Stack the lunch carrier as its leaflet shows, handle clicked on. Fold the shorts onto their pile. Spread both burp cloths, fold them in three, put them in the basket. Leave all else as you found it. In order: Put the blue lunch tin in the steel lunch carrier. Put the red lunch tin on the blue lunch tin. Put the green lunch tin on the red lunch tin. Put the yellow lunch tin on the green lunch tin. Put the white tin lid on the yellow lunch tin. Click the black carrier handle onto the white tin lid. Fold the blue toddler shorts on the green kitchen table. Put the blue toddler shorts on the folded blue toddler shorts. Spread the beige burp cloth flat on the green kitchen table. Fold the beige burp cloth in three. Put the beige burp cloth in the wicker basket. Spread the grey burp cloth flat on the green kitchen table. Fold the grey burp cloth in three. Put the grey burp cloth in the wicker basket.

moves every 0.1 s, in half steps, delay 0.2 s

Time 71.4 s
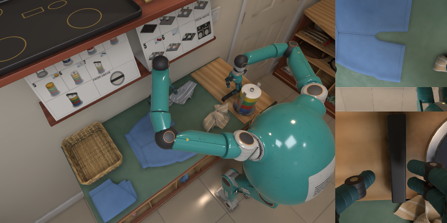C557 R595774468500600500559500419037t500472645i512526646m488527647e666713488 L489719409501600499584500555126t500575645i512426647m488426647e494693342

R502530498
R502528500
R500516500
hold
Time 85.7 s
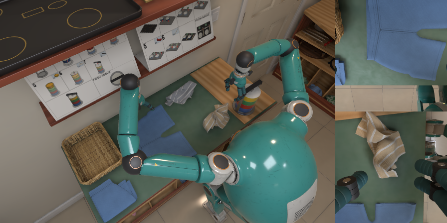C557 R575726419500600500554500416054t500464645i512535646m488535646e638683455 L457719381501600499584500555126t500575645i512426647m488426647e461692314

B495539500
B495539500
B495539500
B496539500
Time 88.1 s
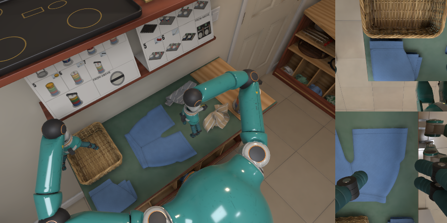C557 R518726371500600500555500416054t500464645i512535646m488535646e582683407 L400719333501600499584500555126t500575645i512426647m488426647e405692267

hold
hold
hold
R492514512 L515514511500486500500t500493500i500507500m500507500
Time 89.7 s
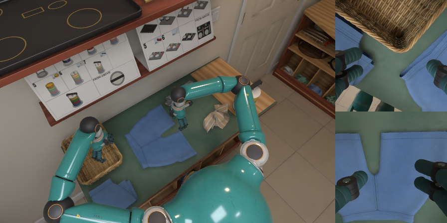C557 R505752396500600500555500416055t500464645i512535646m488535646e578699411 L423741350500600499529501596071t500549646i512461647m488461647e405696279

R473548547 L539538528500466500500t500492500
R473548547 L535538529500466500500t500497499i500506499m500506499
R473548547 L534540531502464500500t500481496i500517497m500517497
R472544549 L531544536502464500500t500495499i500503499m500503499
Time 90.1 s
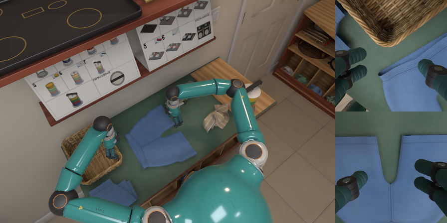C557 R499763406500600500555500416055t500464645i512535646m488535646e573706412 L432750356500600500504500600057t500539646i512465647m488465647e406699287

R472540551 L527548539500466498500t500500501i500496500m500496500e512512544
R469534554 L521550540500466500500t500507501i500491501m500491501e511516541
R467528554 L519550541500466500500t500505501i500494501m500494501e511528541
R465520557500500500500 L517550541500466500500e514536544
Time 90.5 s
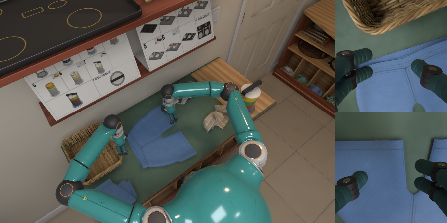C557 R493772418500600500555500416055t500464645i512535646m488535646e567711412 L438760364500600500477500597051t500535645i512467646m488467646e408703296

R464514559 L514548546502466500500
R463510557 L505546552502468500500
R467510552500502502500 L494542557500474500500
R468508550 L481534564500484500500
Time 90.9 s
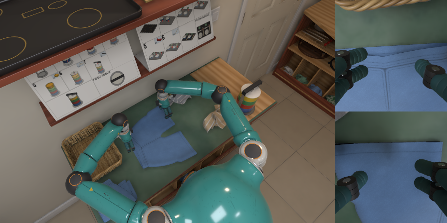C557 R485776431501600500555499416055t500464645i512535646m488535646e556714409 L440771374500600500453500588055t500537646i512465647m488465647e412710306

R473506545 L473524565500492500500
R477504536 L473516555
R482504529 L480510539502498500500
R489504517 L488504521
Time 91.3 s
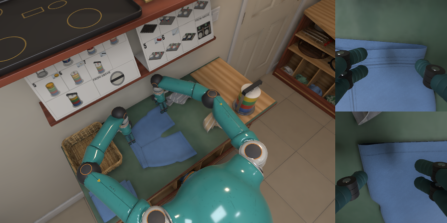C557 R479777440500600500554500416055t500464645i512535646m488535646e545716404 L435777388500600499446501584055t500537646i512465647m488465647e418714316

R497502505500500500500
hold
L500500500500500502500
hold
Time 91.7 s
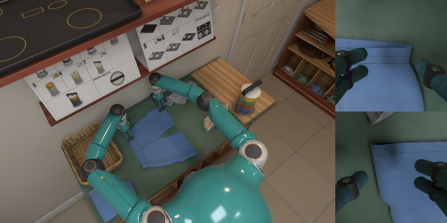C557 R478777443500600500554500416055t500464645i512535646m488535646e541716402 L434777391501600500446500584055t500537646i512465647m488465647e419715318

R500502502t500504500i500496500m500496500 L500502502t500496500i500504500m500504500
R501510506i500495500m500495500 L500508508t500495500i500505500m500505500
R502518510t500504500 L499516515t500495500i500505500m500505500
R503520512t500504500i500496500m500495500 L498520517t500499500i500501500m500501500
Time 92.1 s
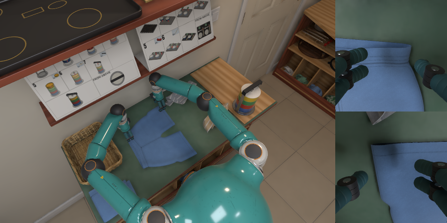C557 R478778443500600500554500416050t500466645i512533646m488533647e540717402 L434778391500600500446500584050t500535646i512467647m488467647e420715318

R500520510t500505499i500496499m500496499 L497520515t500487497i500509498m500509498
R499518504t500520495i500485497m500485497 L500520508t500497500i500503500m500503500
R500516502t500506499i500496499m500495499 L498518502t500485496i500512498m500512498
R500514502t500517495i500486497m500486497 L500516502t500504501i500498501m500498501
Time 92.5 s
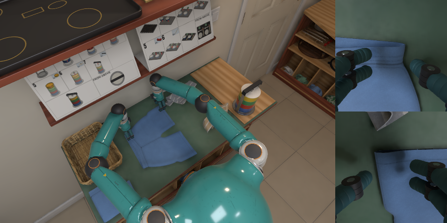C557 R479782445500600500554500416036t500473644i512527646m488527646e538719400 L434782394500600500445500584036t500526644i512473646m488473646e422717321

R500514500t500490503i500507502m500507502 L500514502t500504501
R500510500i500507502 L500510500
hold
Li500499500
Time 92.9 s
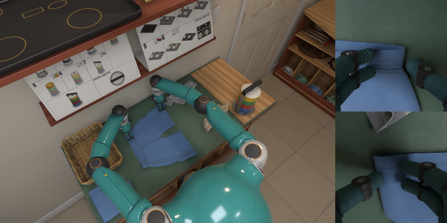C557 R479785445500600500554500416031t500476644i512524646m488524646e538721400 L433785395500600500446500584039t500528645i512472647m488472647e422719321

hold
hold
R500504500 L500504500
R500508500 L500506500
L500506500
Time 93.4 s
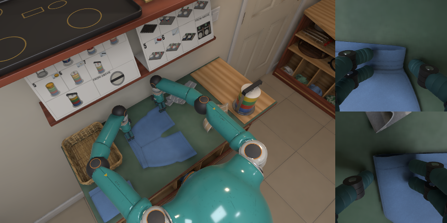C557 R479785445500600500554500416041t500470645i512528647m488528647e538721400 L433786394500600500446500584041t500529646i512472647m488472647e422719321

L500502500
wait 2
Rt500505500i500495500m500495500 L500502500t500495500i500505500m500505500
hold
Rt500505500i500495500m500495500 L500502500t500495500m500505500
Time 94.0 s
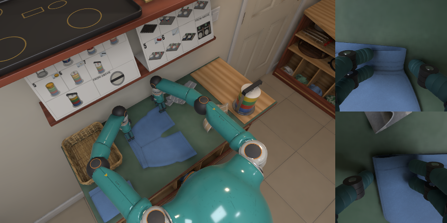C557 R479786445500600500554500416041t500470645i512528647m488528647e538721400 L433786394500600500446500584040t500529646i512472647m488472647e422719321

Rt500505500i500495500m500494500 Lt500495500i500505500m500505500
Rt500505500i500495500m500494500 Lt500495500i500505500m500505500
Rt500505500i500495500 Lt500495500i500505500m500505500
Rt500505500i500495500m500494500 Lt500495500i500505500m500505500
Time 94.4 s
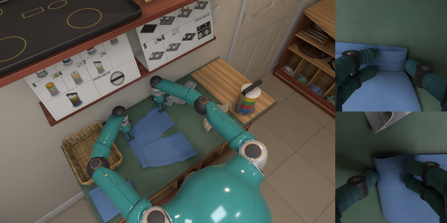C557 R479786445500600500554500416029t500477645i512523647m488523647e538721400 L434786394500600500446500584030t500523646i512476647m488476647e422719321

Rt500505500i500495500m500494500 Lt500495500i500505500m500506500
Rt500505500i500495500m500494500 Lt500495500i500505500m500506500
R498502500t500505500i500494500m500494500 Lt500495500i500506500m500506500
Rt500505500i500494500m500494500 Lt500495500i500506500m500507500
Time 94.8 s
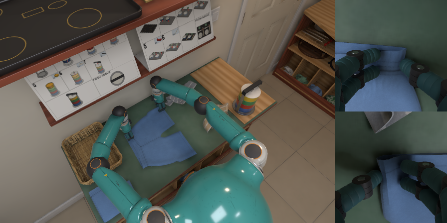C557 R479786445500600500554500416018t500482646i512518647m488516647e538721400 L434786394500600500446500584020t500517646i512481647m488480647e422719321

Rt500505500i500494500m500494500 Lt500495500i500506500m500507499
Rt500505500i500494500m500493500 Lt500495500i500506500m500507499
Rt500505500i500494500m500493500 Lt500494500i500506500m500508499
Rt500505500i500494499m500493499 Lt500494499i500507499
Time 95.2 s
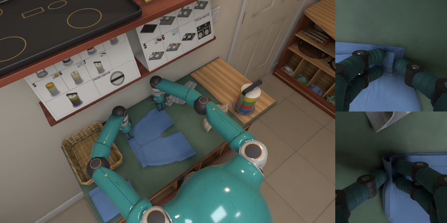C557 R478786445500600500554500416007t500487646i512512647m488511647e537721400 L434786394500600500446500584009t500512646i512487647m488485647e422719321

R500502502t500506500i500493500m500492499 Lt500494499i500507499m500506499
Rt500507499i500493499m500492498 Lt500493499i500507499m500506499
Rt500505499i500493499m500497499 Lt500499499i500506499m500506499
Rt500509496i500492497m500492497 Li500506499
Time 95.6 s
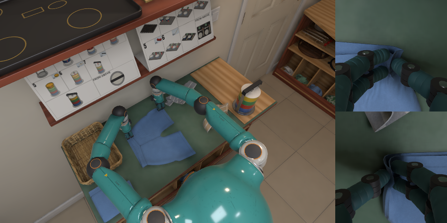C557 R479786445500600500554500416000t500490647i512507648m488506648e537721400 L434786394500600500446500584000t500508646i512492647m488490647e423719321

Rt500521489i500484492m500483492 Lt500499499i500507499m500507499
Rt500531481i500476486m500474486
R503492497t500533478i500474484m500472484 L500496498t500498499m500507499
R510472488e538476524 L503482493t500491496i500508497m500507497
R518458478 L508472488t500479489i500516491m500516492
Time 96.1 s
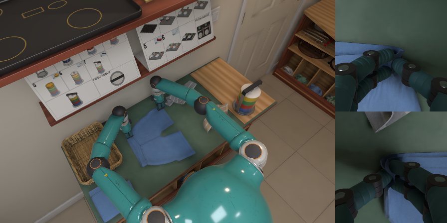C557 R479785445500600500554500416000t500493646i512505647m488504648e539721401 L434786394500600500446500584000t500511647i512496648m488494648e422719321

R522456471 L511468485t500469481i500524486m500523486
R523458466 L511470483t500468479i500525484m500524485
R523462464500500500500 L511472483i500524485m500523486
R525464464 L512474479t500470481
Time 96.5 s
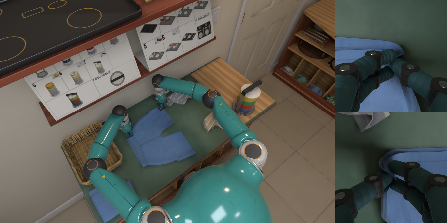C557 R483776438500600500554500416000t500493646i512505647m488504647e550715407 L436780391500600500446500584000t500507645i512498647m488497646e420716318

R525464464 L514476479t500471481
R523462466 L514478479
R522460469 L514478479
R522460469 L514478479
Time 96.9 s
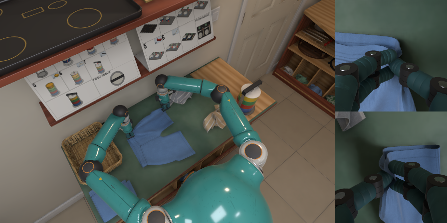C557 R488768431500600500554500416000t500493646i512505647m488504647e560710410 L439774387500600500446500584000t500507645i512498646m488497646e417713315

R522462469 L516478478
R515472476e519478502 L511484483
R506488490
L500500498
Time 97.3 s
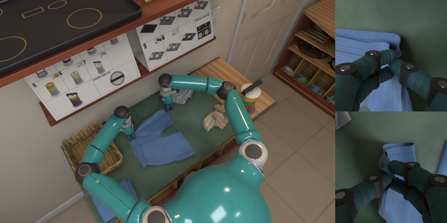C557 R492760424500600500554500416000t500493646i512505647m488504647e566706411 L441770382500600500445500584000t500507645i512498646m488497646e416711312

hold
L500500500
hold
hold
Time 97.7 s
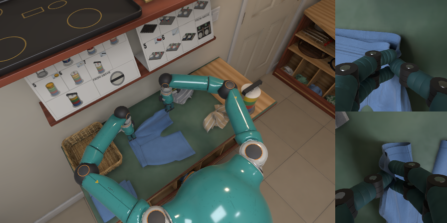C557 R492760424500600500554500416000t500493646i512505647m488504647e566705411 L442770382500600500445500584000t500507645i512498646m488497646e416711312

R508492488 L505496493
R516478472 L513490483
R523470464502500500500 L515486476
R526468461 L516486472
R526472459 L516488472
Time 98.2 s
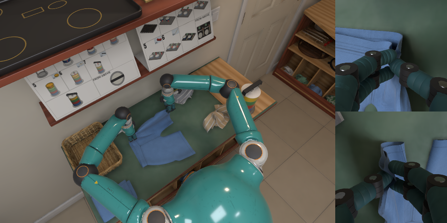C557 R495756419500600500554500416000t500493646i512505647m488504647e569703411 L444768379500600500445500584000t500507645i512498646m488497646e414709310

R528478459 L517492474
R529484457 L519494473
R529490457 L518496471e493490485
R529496457 L516498472e492490483
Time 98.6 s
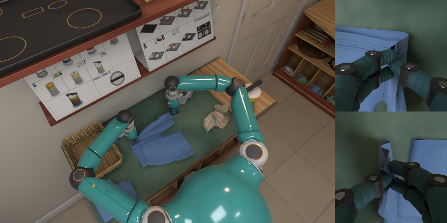C557 R501751410500600500554500416000t500493646i512505647m488504647e575701412 L448766373500600500446500584000t500507645i512498646m488497646e413708307

R529498457 L517500474
R520498469 L512500481
hold
hold
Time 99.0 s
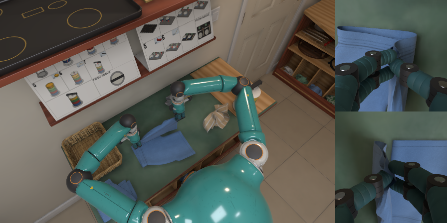C557 R507750401500600500554500416000t500493646i512505647m488504647e580699412 L451766367500600500445500584000t500507645i512498646m488497646e411707304

R500500500
hold
hold
hold
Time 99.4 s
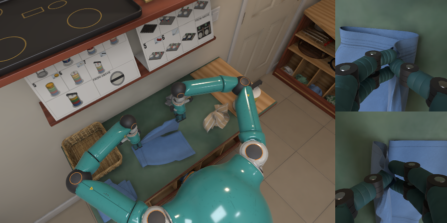C557 R507750401500600500554500416000t500493646i512505647m488504647e580699412 L451766367500600500445500584000t500507645i512498646m488497646e411707304

hold
hold
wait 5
R510512481 L506504489
R518524463e516500500 L513510477
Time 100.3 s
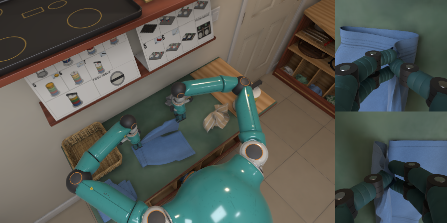C557 R507750401500600500554500416000t500493646i512505647m488504647e580699412 L451766367500600500445500584000t500507645i512498646m488497646e411707304

R523528456 L515512474
R525526454 L515512474
R525530454 L515512474
R523530454 L514514472
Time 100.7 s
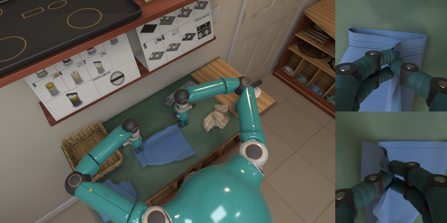C557 R512756392500600500554500416000t500493646i512505647m488504647e583700412 L454768362500600500445500584000t500507645i512498646m488497646e410708302

R523532454500500500500 L515518474
R523534456 L515520474
R523536458 L513520477
R522538460 L513520477
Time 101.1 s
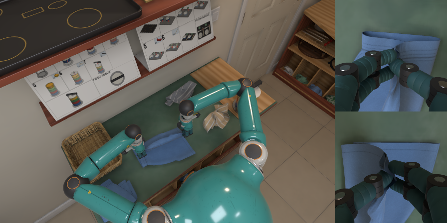C557 R517763381500600500554500416000t500493646i512505647m488504647e585703412 L457772356500600500445500584000t500507645i512498646m488497646e409709300

R520540459 L512522479
R520538461e494514501 L510520481
R515532468 L509518484
R511528477 L509518486
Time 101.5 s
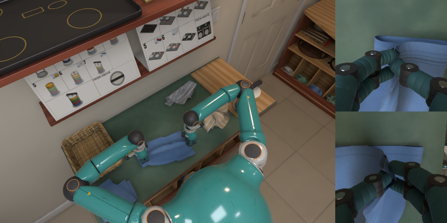C557 R522772373500600500554500416000t500493646i512505647m488504647e584707413 L460776352500600500445500584000t500507645i512498646m488497646e408711298

R510526481 L508518488
R507522486 L505514493
R506522489 L503512493
R506522489 L503514493
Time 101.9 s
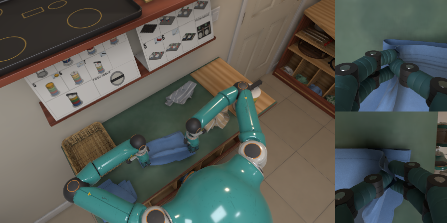C557 R524777368500600500554500416000t500493646i512505647m488504647e583710413 L462780349500600500445500584000t500507645i512498646m488497646e408713298

R506522489 L503514493
R504520491 L503512495
R503512495 L502506498
R502504498
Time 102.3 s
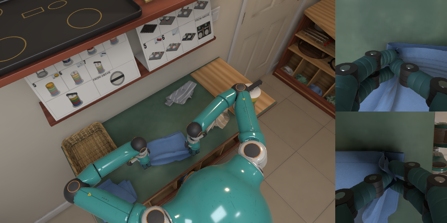C557 R525782366500600500554500416000t500493646i512505647m488504647e582714413 L462782348500600500446500584000t500507645i512498646m488497646e408715297

L500500500
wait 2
R502500498t500530480i500476486m500475485 L502500498i500523486m500522487
R503500497t500520487i500485491m500485490 L503500495t500481488i500513491m500512492
R503500495t500499496i500504497m500504497 L503500495t500501497i500493498m500494498
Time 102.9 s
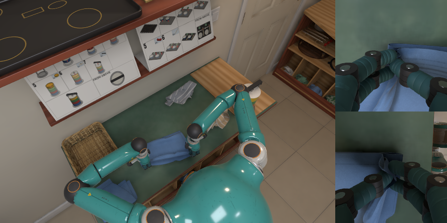C557 R525782365500600500554500416000t500493646i512505647m488504647e582714413 L462783347500600500445500584000t500507645i512498646m488497646e408715297

R503500495t500484499i500517499m500518499 L503500495t500516500i500480500m500481500
R503500495t500480501i500520500m500520500 L503500495t500520501i500477501m500479501
R503498497t500481502i500519501m500520501 L503498495t500519502i500480501m500481502
R502498498t500492501i500509501m500509501 L503498495t500508501i500491501m500491501
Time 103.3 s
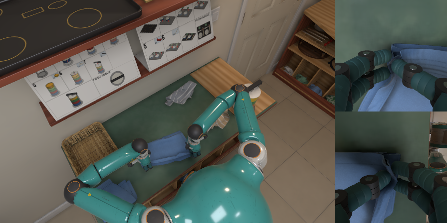C557 R526782364500600500554500416016t500482644i512516646m488516646e582714413 L463783346500600500445500584017t500518644i512484646m488484646e408715297

R502498498i500502500m500502500 L503498495i500498500m500498500
R502498498t500501500 Lt500499500m500501500
Ri500499500
Rm500499500 Lt500499500i500501500
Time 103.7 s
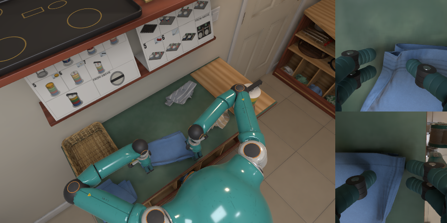C557 R526782364500600500554500416033t500474645i512525646m488524646e582714413 L464782345500600500445500584033t500526645i512475646m488476646e408715297

hold
R500498500t500495500i500505500m500505500 L500496500t500505500i500495500m500495500
R500486498t500489500i500511500m500512500 L500474500t500509500i500491500m500491500e497478497
R502474498t500489500 L498452502500502500500e500466498
R502468500 L495454507500512500500
R504466501 L492468510500522500500
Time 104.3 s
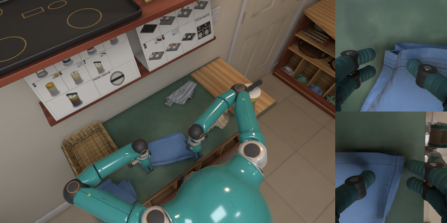C557 R526780364500600500554499416045t500468645i512530646m488530646e582712413 L463779346500600500446500584043t500531645i512470647m488471646e408711297

R508464507 L494484510500528500500
R511462512 L493492508500534500500
R514462515e530492497 L493494508500536500500
R518464517e534510499 L493496508500534502500
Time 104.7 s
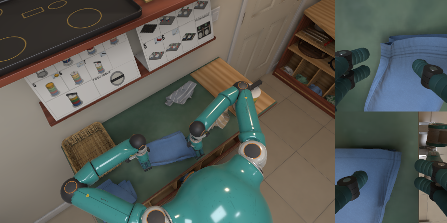C557 R528772364500600500554500416055t500463645i512535646m488536646e585707413 L462772347500600500461500592050t500534645i512467647m488467646e408709297

R521468520e538510498 L494498510500534502500
R522470524e542494495 L494498510500536500500
R522470524e541480491 L494496510500536500500
R522468524e541478489 L492498510500534500500
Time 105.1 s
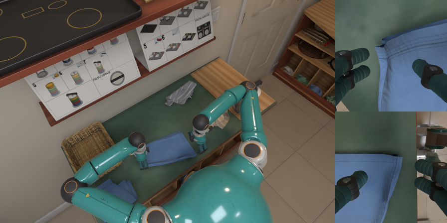C557 R532765368500600499554499416055t500463645i512535646m488536646e593707412 L461772349500600500487500599050t500534645i512467647m488467646e408709297

R522468524 L492498510500534500500
R524470523 L492498510500534500500
R524470523 L492500510500536500500
R522470524 L492498510500536500500
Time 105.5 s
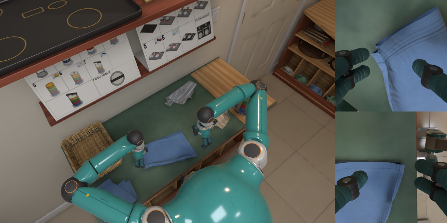C557 R536758374500600500554500416055t500463645i512535646m488536646e603703409 L459771351500600500514500599050t500534645i512467647m488467646e408709297

R522470524 L494498510500534502500
R522470524 L494498510500534502500
R522470524 L492498512500534500500
R522472524 L492498512500534500500
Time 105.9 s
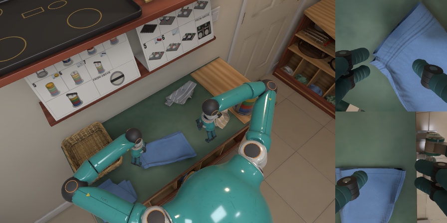C557 R541751379500600500554500416055t500463645i512535646m488536646e612699405 L458771354500600500539500592050t500534645i512467647m488467646e408709298

R521472522 L492498510500536500500
R519474520 L492498510500536500500
R516478517 L492498510500534500500
R514480515 L492498510500534500500e503494505
